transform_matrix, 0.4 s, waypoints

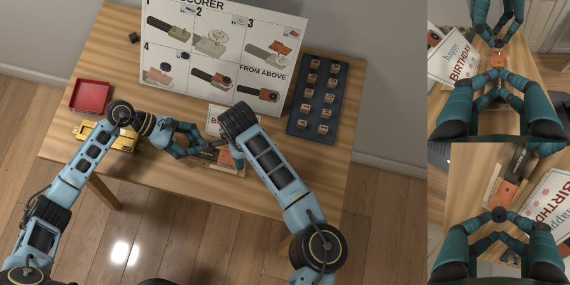R 562 -34 883, 7 -11 -99, 85 52 0, 21, tips 18 -18 131, 19 20 131, -19 6 127, -19 -6 127. L 542 90 861, 9 -87 -48, -100 -10 0, 0, tips 19 7 130, 19 -8 130, -19 -7 130, -19 8 130. Base. Camera 177 -91 1964, 33 12 -94, 35 -94 0
right matrix: -0.517 0.853 0.073 0.562 0.845 0.522 -0.113 -0.034 -0.135 0.003 -0.991 0.883; gripper: 0.021; thumb: 0.018 -0.018 0.131; index: 0.019 0.020 0.131; middle: -0.019 0.006 0.127; ring: -0.019 -0.006 0.127
left matrix: 0.044 -0.995 0.089 0.542 -0.475 -0.100 -0.874 0.090 0.879 -0.004 -0.477 0.861; gripper: 0.000; thumb: 0.019 0.007 0.130; index: 0.019 -0.008 0.130; middle: -0.019 -0.007 0.130; ring: -0.019 0.008 0.130
base: 0.000 0.000 0.000

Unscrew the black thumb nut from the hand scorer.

right matrix: -0.309 0.950 0.047 0.565 0.941 0.312 -0.129 -0.110 -0.137 0.004 -0.991 0.912; gripper: 0.007; thumb: 0.018 -0.004 0.126; index: 0.019 -0.002 0.123; middle: -0.019 -0.001 0.124; ring: -0.019 0.001 0.123
left matrix: 0.050 -0.995 0.086 0.546 -0.489 -0.099 -0.867 0.032 0.871 0.001 -0.491 0.888; gripper: 0.052; thumb: 0.019 0.034 0.131; index: 0.019 -0.034 0.131; middle: -0.019 -0.034 0.131; ring: -0.019 0.033 0.131
